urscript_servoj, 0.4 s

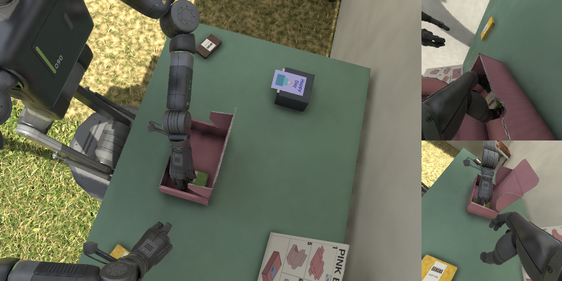R joints 39 72 -46 91 109 -67 -66, 413 -378 171, 0 0 -100, 33 94 0, 63, tips 15 8 125, 24 85 125, 6 86 125, -10 40 66, -21 39 60. L joints 57 7 -96 78 41 -35 -8, 428 -139 23, 37 1 -93, -2 100 0, 44, tips 15 -17 124, 23 -76 125, 7 -76 125, -10 -41 59, -22 -41 54. Torso joints 378. Base. Camera 544 -383 1153, -7 32 -94, 96 29 3
servoj([0.6861, 1.2531, -0.7990, 1.5804, 1.9031, -1.1683, -1.1460]) # right
rq_move(88) # right
set_thumb([0.015, 0.008, 0.125]) # right
set_index([0.024, 0.085, 0.125]) # right
set_middle([0.006, 0.086, 0.125]) # right
set_ring([-0.010, 0.040, 0.066]) # right
set_little([-0.021, 0.039, 0.060]) # right
servoj([0.9918, 0.1270, -1.6687, 1.3684, 0.7183, -0.6093, -0.1458]) # left
rq_move(137) # left
set_thumb([0.015, -0.017, 0.124]) # left
set_index([0.023, -0.076, 0.125]) # left
set_middle([0.007, -0.076, 0.125]) # left
set_ring([-0.010, -0.041, 0.059]) # left
set_little([-0.022, -0.041, 0.054]) # left
set_torso([0.378])
set_base([0.000, 0.000, 0.0000])

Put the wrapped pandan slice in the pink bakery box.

servoj([0.3684, 1.5300, -0.7989, 1.7309, 2.1465, -0.7926, -1.5011]) # right
rq_move(68) # right
set_thumb([0.015, 0.004, 0.125]) # right
set_index([0.024, 0.089, 0.125]) # right
set_middle([0.006, 0.089, 0.125]) # right
servoj([0.9892, 0.1250, -1.6701, 1.3604, 0.7190, -0.6036, -0.1494]) # left
rq_move(131) # left
set_thumb([0.015, -0.015, 0.124]) # left
set_index([0.024, -0.076, 0.125]) # left
set_middle([0.007, -0.078, 0.125]) # left
set_little([-0.021, -0.041, 0.054]) # left
set_base([0.000, 0.000, -0.0002])
